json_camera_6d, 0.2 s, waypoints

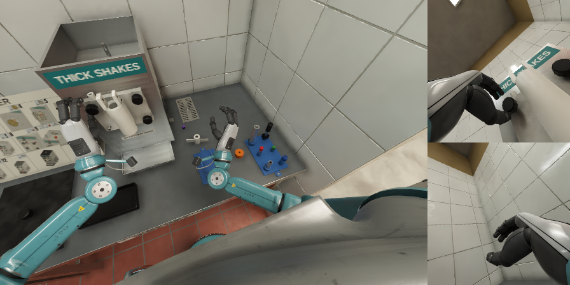R 16 -98 565, -35 -77 53, 72 -59 -38, 35, tips 15 22 125, 24 72 126, 7 72 125. L -356 -91 434, -35 -77 54, 8 55 83, 38, tips 13 -19 125, 24 -71 125, 6 -72 125. Base. Camera 1343, 0 -57 -82
{"right": {"position": [0.016, -0.098, 0.565], "rotation": [-0.603, -0.253, -0.757, 0.718, -0.586, -0.376], "gripper": 0.035, "thumb": [0.015, 0.022, 0.125], "index": [0.024, 0.072, 0.126], "middle": [0.007, 0.072, 0.125]}, "left": {"position": [-0.356, -0.091, 0.434], "rotation": [0.935, -0.331, 0.128, 0.079, 0.547, 0.833], "gripper": 0.038, "thumb": [0.013, -0.019, 0.125], "index": [0.024, -0.071, 0.125], "middle": [0.006, -0.072, 0.125]}, "base": [0.000, 0.000, 0.000]}

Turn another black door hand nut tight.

{"right": {"position": [0.016, -0.098, 0.565], "rotation": [-0.606, -0.251, -0.755, 0.715, -0.587, -0.379], "gripper": 0.036, "thumb": [0.014, 0.022, 0.125], "index": [0.024, 0.072, 0.126], "middle": [0.007, 0.072, 0.125]}, "left": {"position": [-0.354, -0.103, 0.418], "rotation": [0.936, -0.331, 0.120, 0.083, 0.538, 0.839], "gripper": 0.029, "thumb": [0.020, -0.028, 0.123], "index": [0.024, -0.071, 0.125], "middle": [0.006, -0.073, 0.125]}, "base": [0.000, 0.000, 0.000]}
